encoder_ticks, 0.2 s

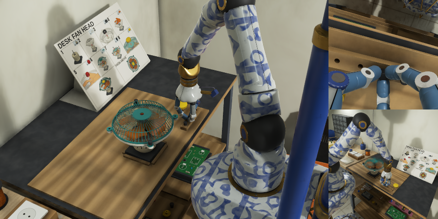R joints 48 31 13 118 -12 32 -101, 382 -238 37, 0 1 -100, 25 97 1, 6, tips 0 -12 145, 10 6 145, -9 5 145. Torso joints 556. Base. Camera -107 801 960, 39 -69 -61, -88 -47 -4
2590,2404,2196,3395,1908,2408,894,6,0,-12,145,10,6,145,-9,5,145,556,0,0,2048

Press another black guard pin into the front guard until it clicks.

2592,2371,2207,3395,1921,2441,896,18,0,10,131,-18,-11,122,18,-10,124,556,0,0,2048
